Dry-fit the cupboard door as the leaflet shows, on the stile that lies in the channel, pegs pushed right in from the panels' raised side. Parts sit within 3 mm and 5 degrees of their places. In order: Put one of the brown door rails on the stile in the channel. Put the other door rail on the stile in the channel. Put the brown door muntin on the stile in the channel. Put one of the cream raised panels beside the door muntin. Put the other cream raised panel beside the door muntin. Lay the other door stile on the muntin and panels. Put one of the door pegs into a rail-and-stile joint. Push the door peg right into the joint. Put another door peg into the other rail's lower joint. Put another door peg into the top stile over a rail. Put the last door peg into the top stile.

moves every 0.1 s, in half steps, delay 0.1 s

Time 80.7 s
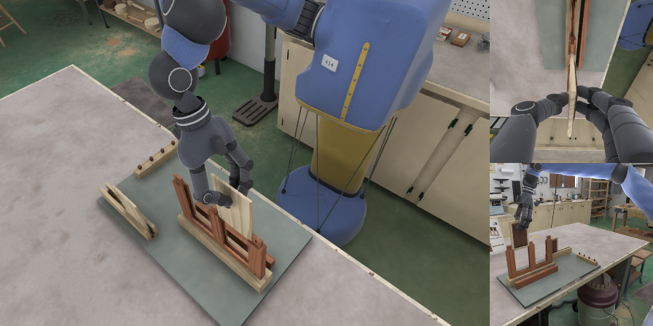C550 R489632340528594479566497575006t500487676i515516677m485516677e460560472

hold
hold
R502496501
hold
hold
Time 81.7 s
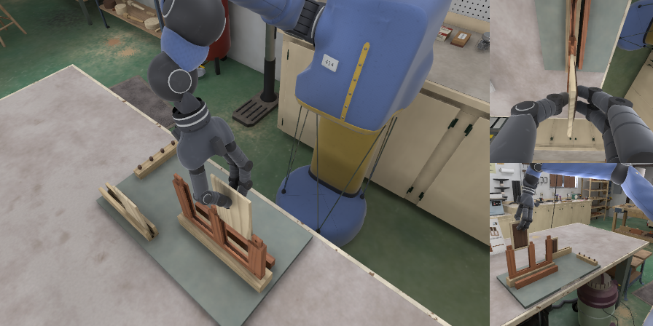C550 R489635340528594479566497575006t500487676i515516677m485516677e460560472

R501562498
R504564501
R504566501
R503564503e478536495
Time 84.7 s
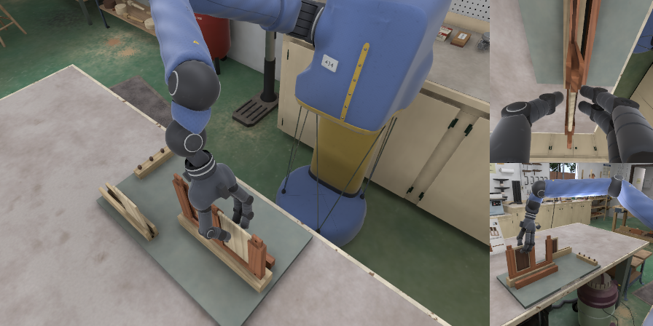C550 R488664341528594479566497575031t500472676i515526678m485526678e448578470

R453424562485500511500e469458589
R441436579479500519500
R431448588475500523500
R424460587476498522500
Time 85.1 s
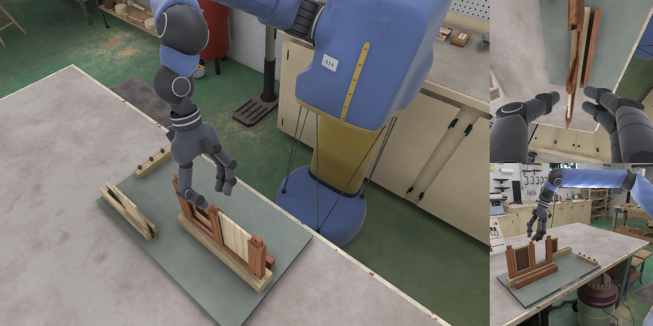C550 R475649355517593466566515574040t500468676i515531678m485531678e442569490

R413470581480498517500e457502623
R403490565492500509500e465512594
R395506547e471522562
R387524528507500495500e477528528
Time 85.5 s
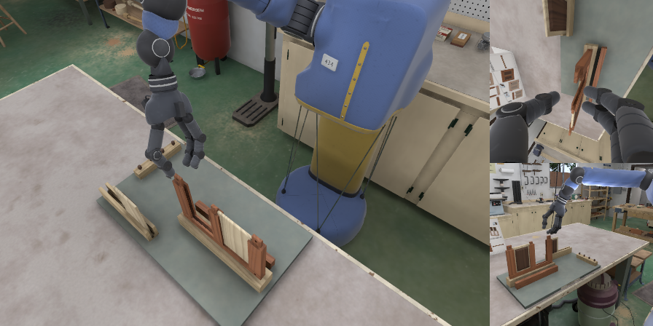C550 R454645372508589456563530572040t500468676i515531678m485531678e432568517

R385536516515500489500e485528496
R383544509520500486500e494526464
R388548502520500486500e502522442
R393548499520502486500e511518425
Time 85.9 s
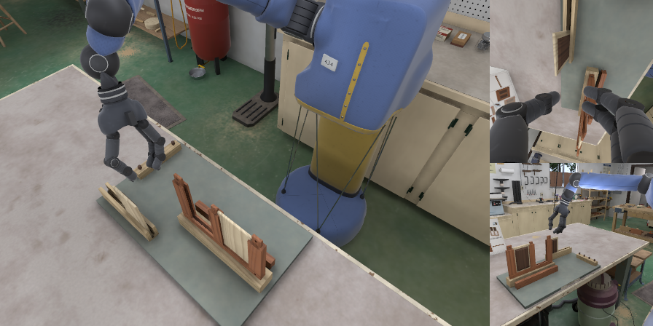C550 R428654375517592465565516575040t500468676i515531678m485531678e429574518

R402552498519502487500
R437554494515502492500
R476552491508502496500
R497532495
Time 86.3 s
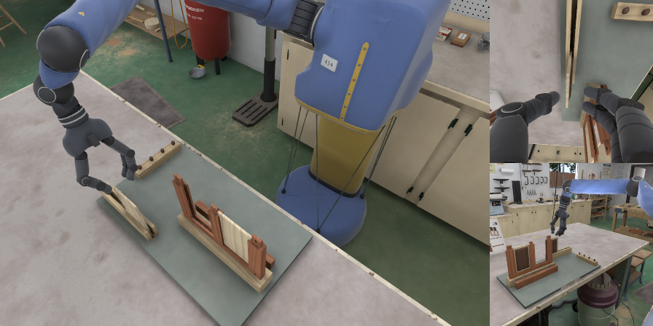C550 R410666375526594477566500575040t500468676i515531678m485531678e431578502

hold
hold
hold
hold
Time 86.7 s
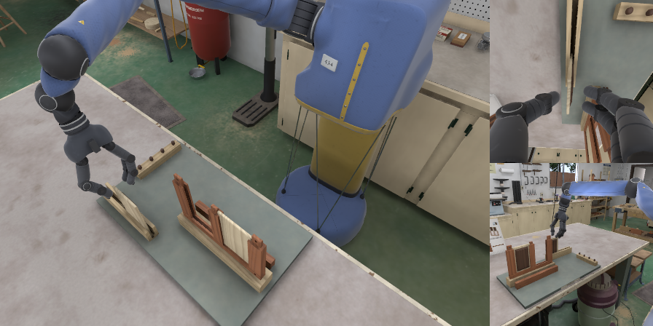C550 R410669375526594477567500575040t500468676i515531678m485531678e430580500

hold
R501500498
hold
hold
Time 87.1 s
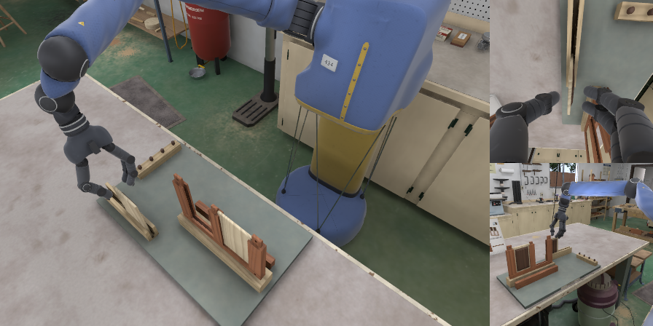C550 R409669374525594477567500575040t500468676i515531678m485531678e431580500

hold
R510514495t500505500i500496500m500496500
R516534490502498501500
R517544489i500496500
R516540487t500505500i500496500m500496500
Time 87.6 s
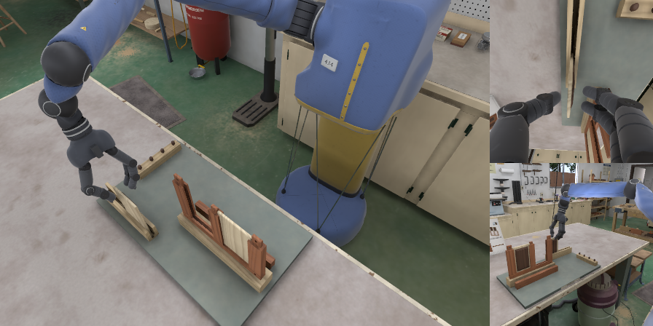C550 R411673373525594478566500575034t500471676i515528678m485528678e430582498

R513538490t500505500i500496500
R514534493i500496500m500496500
R510520498t500505500i500496500m500496500
R506504500t500504500i500496500
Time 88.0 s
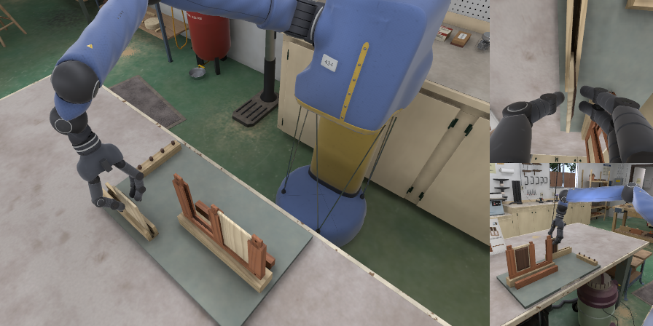C550 R413682371525594478566500575025t500477676i515524678m485524677e429587497

Rt500504500i500496500m500496500
Rt500504500i500496500m500496500
Rt500504500i500496500
Rt500504500i500496500m500496500
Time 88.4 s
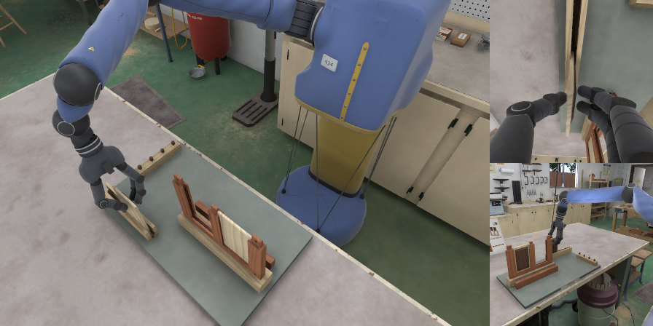C550 R414683371525594478566500575016t500481676i515520678m485520678e428588497

Rt500504500i500496500m500496500
Rt500499500i500499500
Rt500501500m500501500
Rt500510496i500493498m500494498
Rt500520491i500486495m500488495
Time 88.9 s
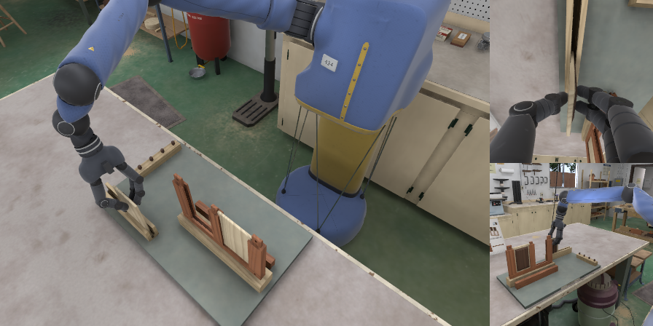C550 R414683371525594478566500575011t500483677i515517678m485517678e428588497

Rt500524488i500481492m500482493
hold
R503496503i500481492m500482493
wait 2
R504466501t500523488
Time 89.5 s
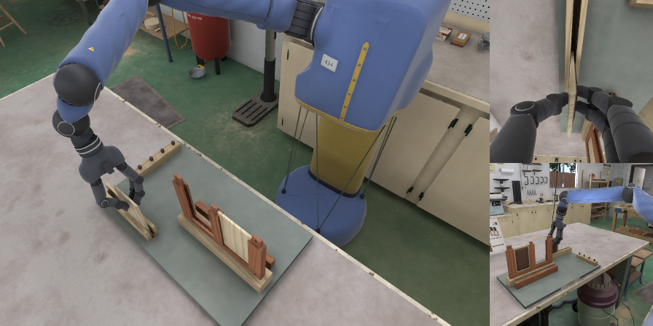C550 R414683371525594478566500575007t500486676i515516678m485516677e428588497

R504436501
R504414501
R510408501499500502500e525456492
R535404496489500509500e511456530
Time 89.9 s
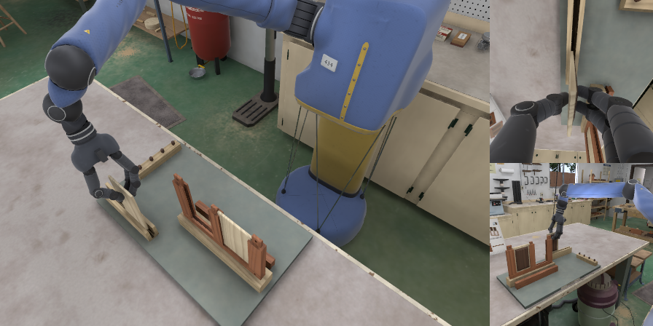C550 R414670371525594477566500575007t500487676i515516678m485516677e431583497

R565400492480500517500e497462566
R585402493474500522500e491470576
R594406488472500524500e496474567
R597414485479498516500e507472535
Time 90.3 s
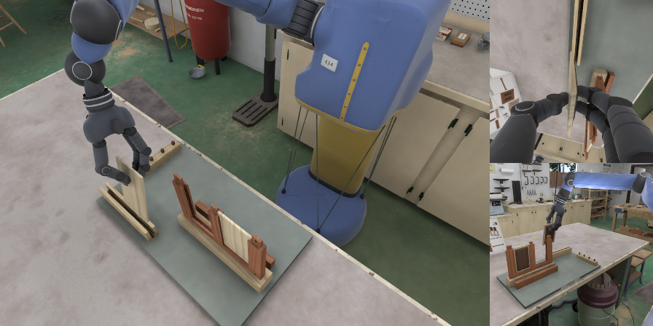C550 R428649369512592463564521573006t500487676i515516678m485516677e431573510

R596416482
R596414479504500495500
R592414481516500487500
R589418481526498478500
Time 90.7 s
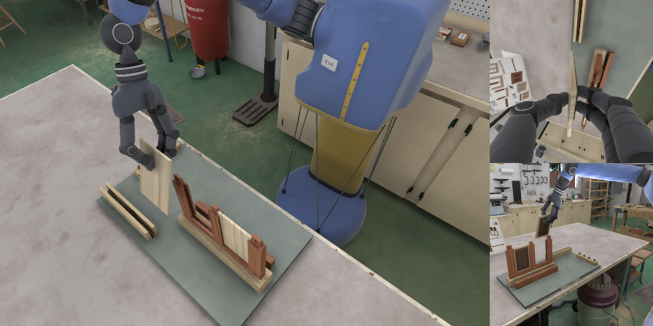C550 R448631364510591459564526573006t500487676i515516678m485516677e437564511

R586424481530498473500e581448401
R565460484525500479500e567462423
R543496492517500486500e545478449
R520508498509500492500e522492474
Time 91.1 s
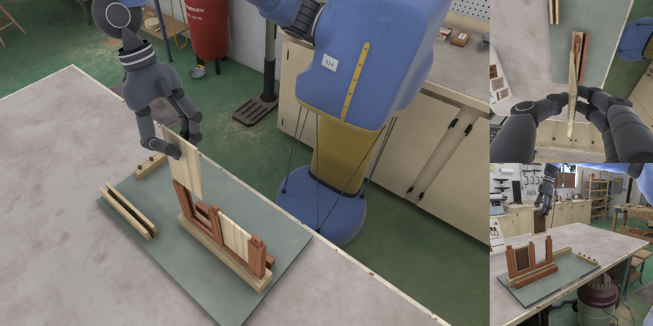C550 R464619361524594477566502576006t500487676i515516678m485516677e452553495

R507502501
hold
hold
hold
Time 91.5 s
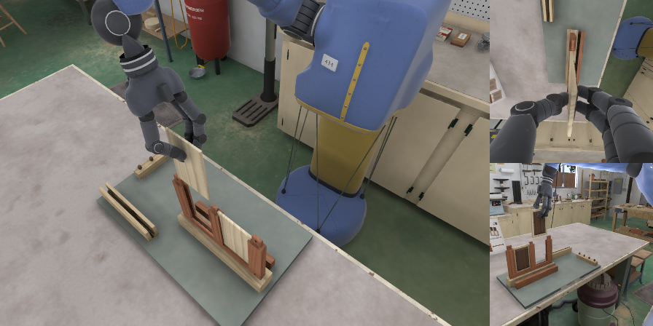C550 R465621361527594479565498576006t500487676i515516678m485516677e454551492

hold
hold
hold
R504498501
hold
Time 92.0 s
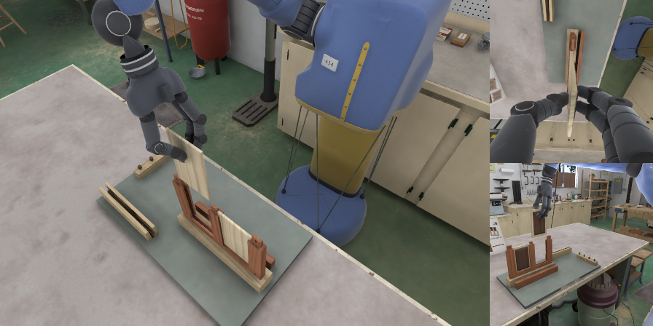C550 R466621361527594479565498576006t500487676i515516678m485516677e455551492

hold
hold
R502500501501500498500
R502502501504502498500
hold
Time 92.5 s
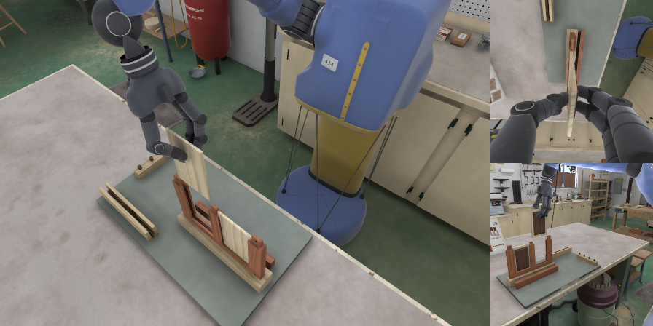C550 R466621361527594480565498576006t500487676i515516678m485516677e454551492

hold
hold
Rt500522489m500482492
hold
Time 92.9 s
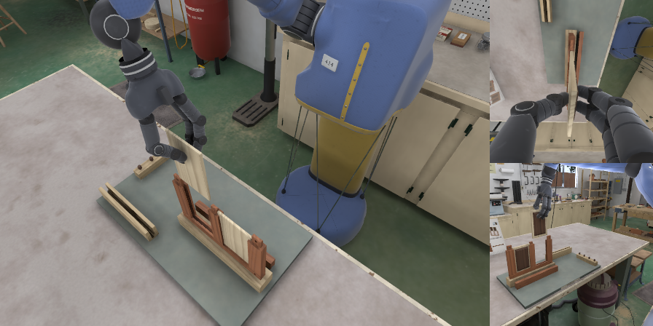C550 R465622361527594481566496575006t500487676i515516678m485516677e455551491

hold
R506502500500500497500
R506504500
R503504500
R504504501
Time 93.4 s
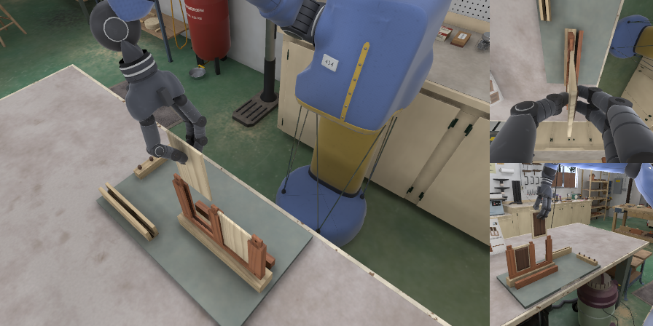C550 R466623361528594481566495575006t500487676i515516678m485516677e454552491

R504510501
R502516501
R502518501
R502512501
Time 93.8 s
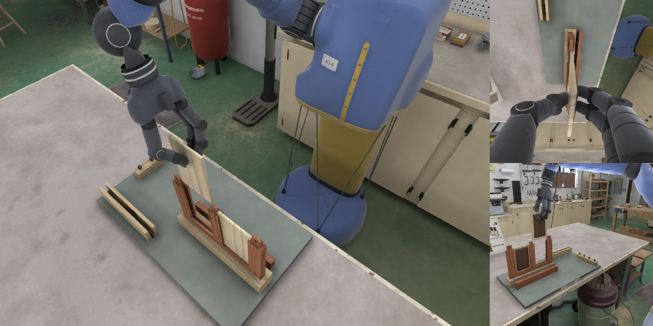C550 R466625361528594481566495575006t500487676i515516678m485516677e453554491

R504504501
hold
hold
hold
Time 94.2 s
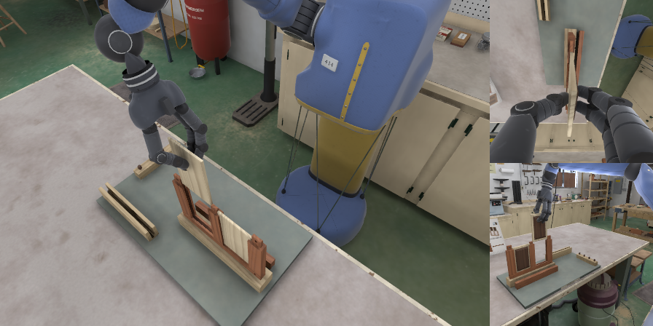C550 R465627361529594481566495575006t500487676i515516678m485516677e451555491

R502508501
R502518501
R503522500
R504518501
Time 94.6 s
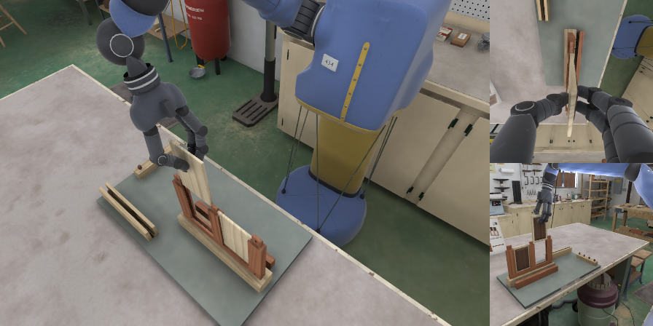C550 R465630361529594481566495575006t500487676i515516678m485516677e450556491

R504508501
R504500501
hold
hold
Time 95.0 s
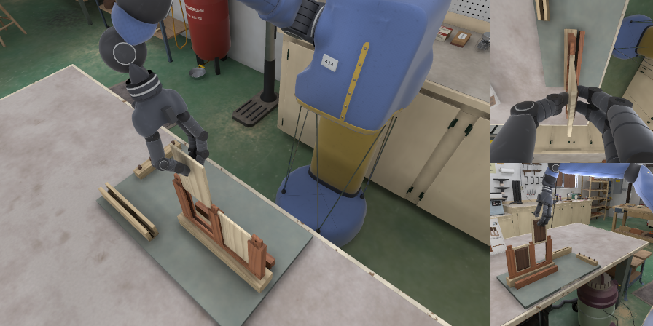C550 R465633361529594481566495575006t500487676i515516678m485516677e449558491

R503524500
R503550500
R502564501
R502562501
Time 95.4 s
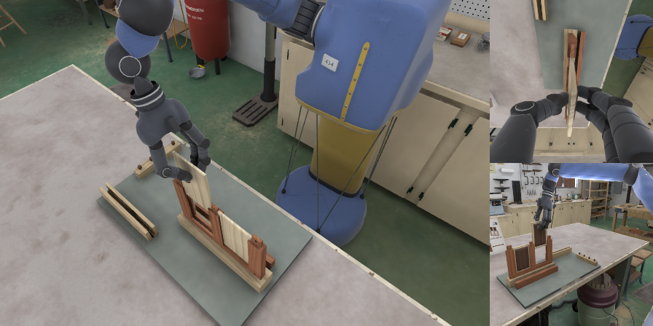C550 R465640361528594481566495575006t500487676i515516678m485516677e446561491

R504564501e477536496
R504564501e480534496
R503564503
R502562501
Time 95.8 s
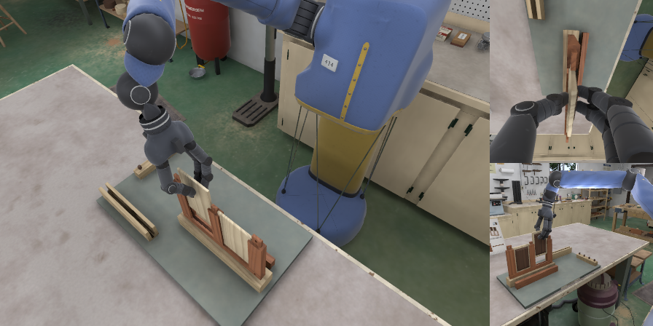C550 R465655361528594481566495575006t500487676i515516678m485516677e441569491

R503554500
R503544500
R504532501
R504522501
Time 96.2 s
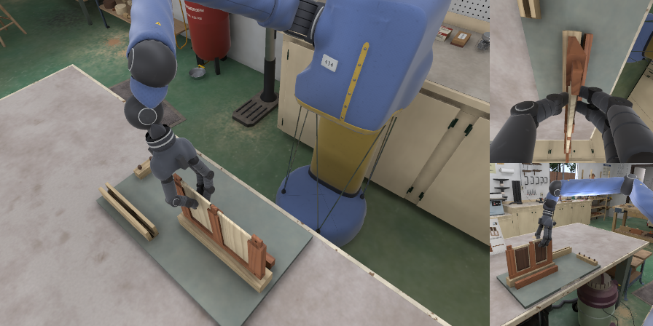C550 R465668361529594481566495575006t500487676i515516678m485516677e437576490

R503510503
hold
hold
hold
Rt500511495i500490496m500490496
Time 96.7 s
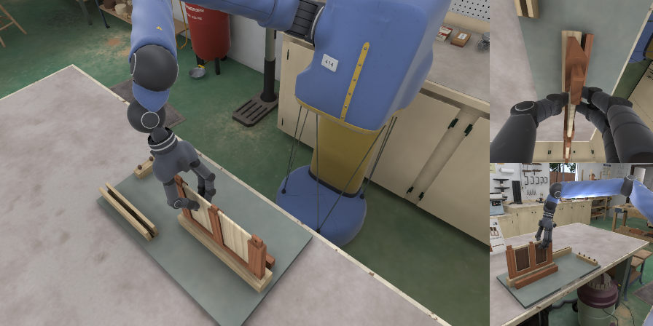C550 R465669361529594481566496575006t500487676i515516678m485516677e436578490

R503498500t500499500i500499500m500499500
Rt500498500i500501500m500501500
Rt500498500i500503500m500503500
Rt500497500i500504500m500504500
Rt500493500i500506500m500507500
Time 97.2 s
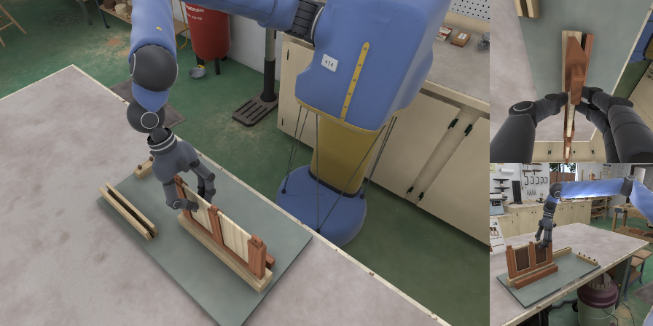C550 R465669361529594481566495575011t500484676i515517678m485517678e436578490

Rt500493500
Ri500503500m500502500
R502492501t500495500i500504500m500503500
R494466508t500488500i500511500m500510500
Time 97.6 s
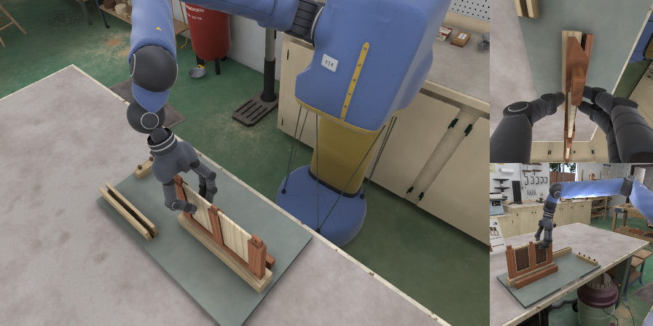C550 R465670361529594481566495575024t500477676i515523678m485523678e436578490

R486436517497500503500e508468522
R491418539489498509500e497460563
R504418561477498518500e480466601
R514432580470500527500e469478633
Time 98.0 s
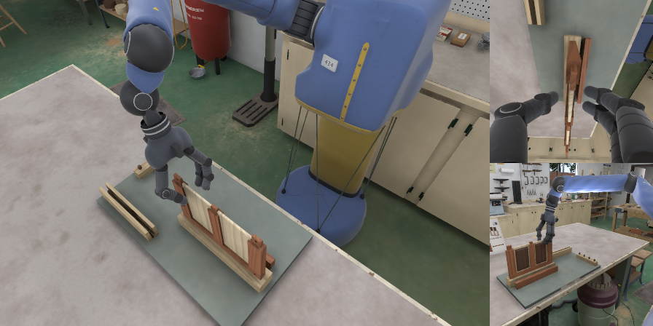C550 R463659365526594477566500575044t500466676i515532678m485532678e437571498

R522448589464500530500e470488642
R519492586471500525500
R508546577486500514500
R495590556502500501500
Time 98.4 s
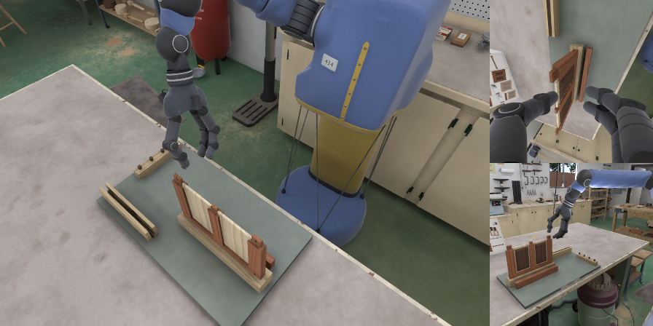C550 R465649383507589455563531572046t500465676i515534678m485533678e430568527

R486608535511500491500e468556513
R483614523517500486500e473552495
R485612521519500484500e476556482
R487606518517500486500e477556478
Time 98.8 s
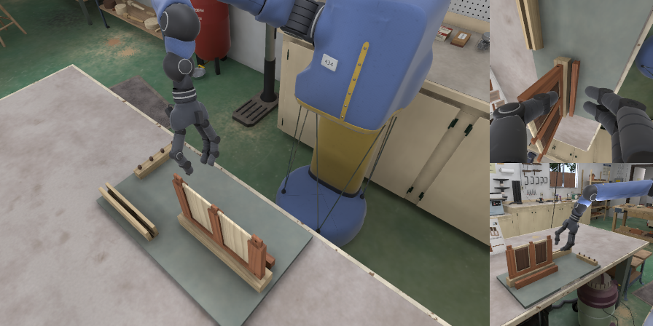C550 R462672393510591460564525573046t500465676i515534678m485533678e424579531

R490598515515500489500e481548479
R494582510509500492500
R498568506
R500542503
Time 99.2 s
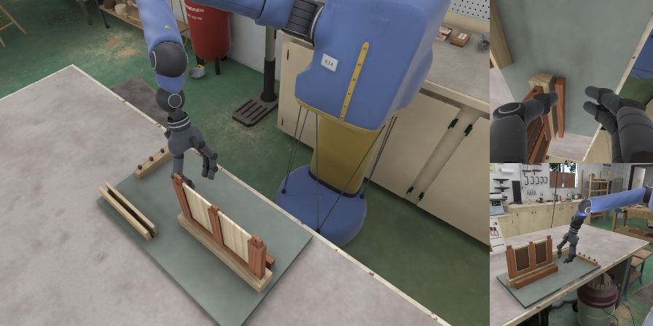C550 R460694396519593470566511575046t500465676i515534678m485533678e420589527

R504516501
hold
hold
hold
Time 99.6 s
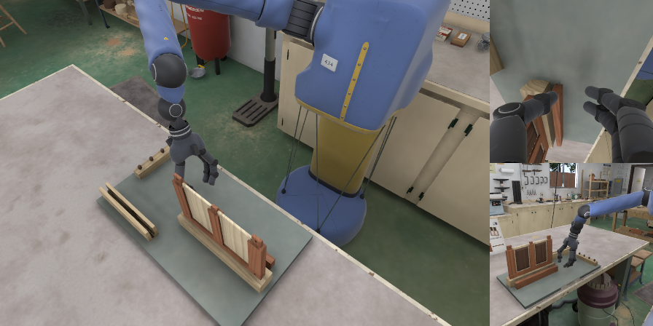C550 R460700396519593470566511575046t500465676i515534678m485533678e419593526

hold
hold
R500496500
hold
hold
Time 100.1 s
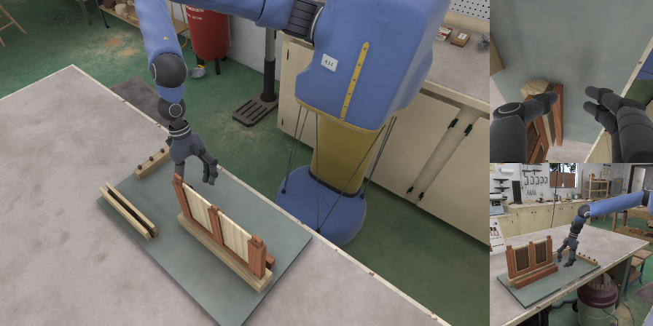C550 R459700396519593470566511575046t500465676i515534678m485533678e419593526

R503502500502500501500
R504520498
R504538495500498500500
R503540497
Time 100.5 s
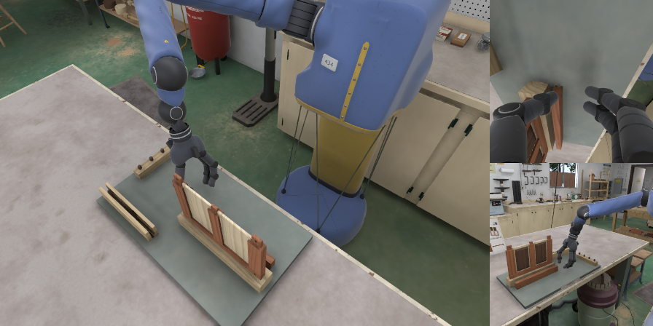C550 R459703396519594471565510575046t500465676i515534678m485533678e419593525

R504532501500500500500e496516492
R516514500
R527500496
R531498497
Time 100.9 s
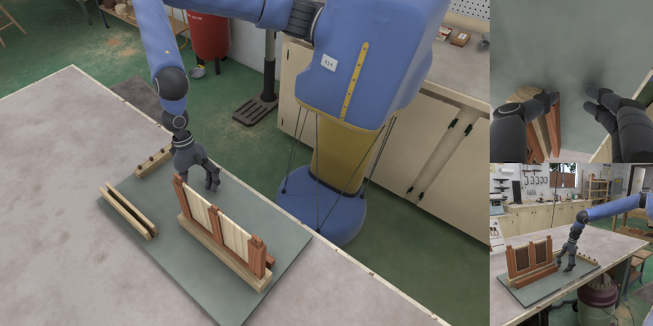C550 R461709395519594471565510575046t500465676i515534678m485533678e418596523

R533498499
R534498500
R533496499
R533496499t500500501
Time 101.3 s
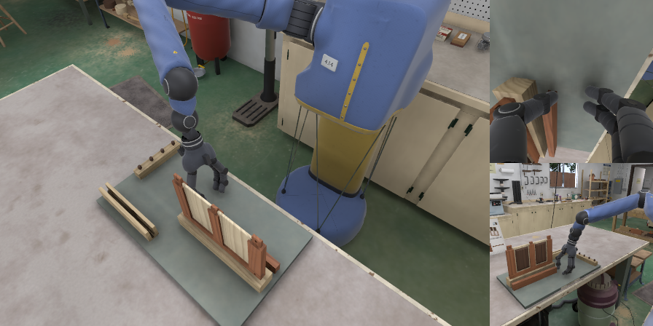C550 R467709395519594471565510575046t500465676i515534678m485533678e418596520

R534498500
R534500500
R533498499e503498487
R531496497e504496485
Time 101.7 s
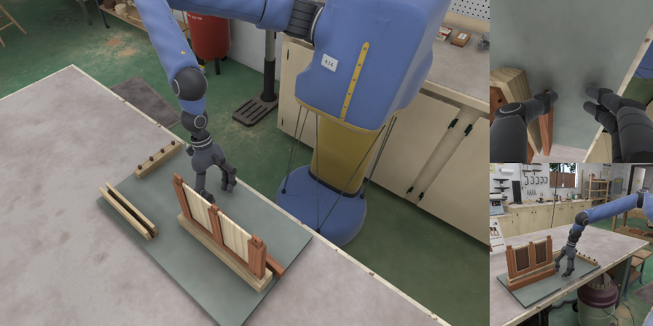C550 R474709395519594471565510575046t500465677i515534678m485533678e419596517

R532496496e503500487
R531498497e503502487
R531498497
R532498496
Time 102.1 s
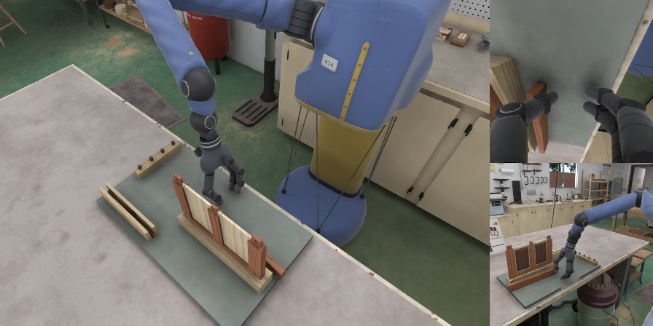C550 R481709394519594471565510575046t500465677i515534678m485533678e420595514

R531498497
R520498498
hold
hold
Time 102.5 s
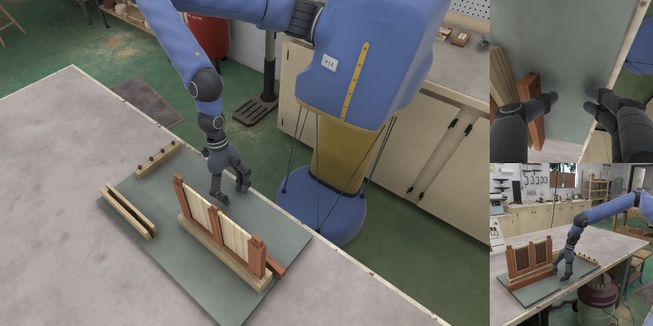C550 R485709393519594471565510575046t500465677i515534678m485533678e421594511

hold
R500466500
R501436490503502500500
R513434456511512499500e533456449
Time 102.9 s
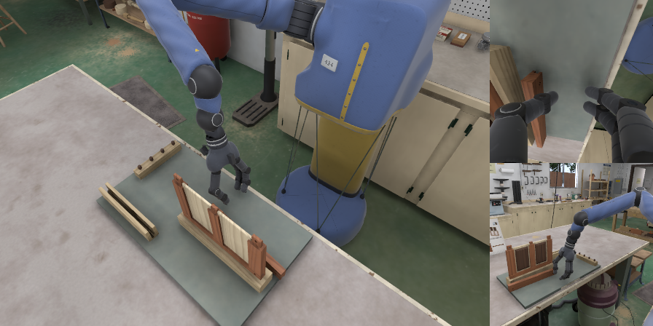C550 R485705393519594471565510575046t500465677i515534678m485533678e421593512

R528448417521522500500e556452390
R538470396526528501500e568468361
R537490400524528499500e567486368
R526518435513518500500
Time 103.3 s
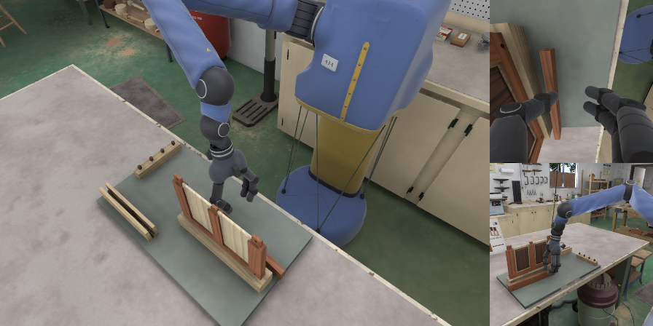C550 R489696378517597481575500566046t500465677i515534678m485533678e432584491

R515536473504506501500
R507526495
hold
hold
